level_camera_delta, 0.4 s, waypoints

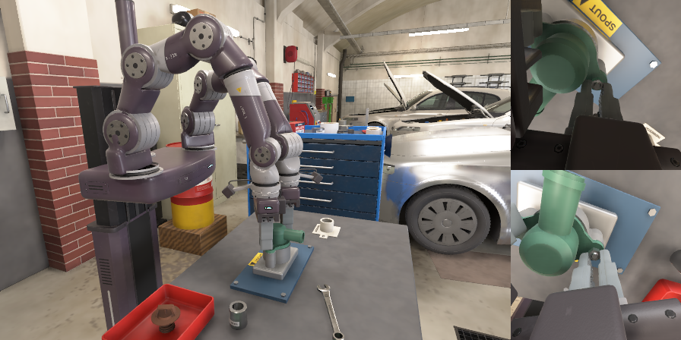R 19 339 662, -1 100 0, 10 0 -100, 12. L 78 339 749, 0 100 0, -11 0 99, 12. Base. Camera 433, 0 23 97, 100 2 0

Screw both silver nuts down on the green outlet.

R500500500500501500515 L499500501500500500515 B500500500
